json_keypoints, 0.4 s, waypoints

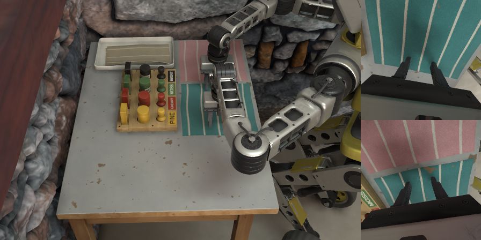R 426 140 23, 0 0 -100, -82 -57 0, 50. L 325 289 24, 0 0 -100, -83 -56 0, 51. Base. Camera -52 1102 1004, 37 -57 -74, -84 -54 0
{"right": {"points": [425.6, 139.9, 143.4, 454.9, 159.8, 23.4, 396.9, 119.7, 23.4]}, "left": {"points": [325.7, 289.3, 144.1, 296.2, 268.9, 24.2, 354.6, 308.8, 23.9]}, "base": [0.0, 0.0, 0.000]}

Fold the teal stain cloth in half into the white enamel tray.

{"right": {"points": [426.0, 138.6, 133.3, 455.5, 158.3, 13.3, 397.5, 118.4, 13.2]}, "left": {"points": [325.9, 289.3, 132.9, 296.4, 268.9, 13.0, 354.8, 308.8, 12.8]}}
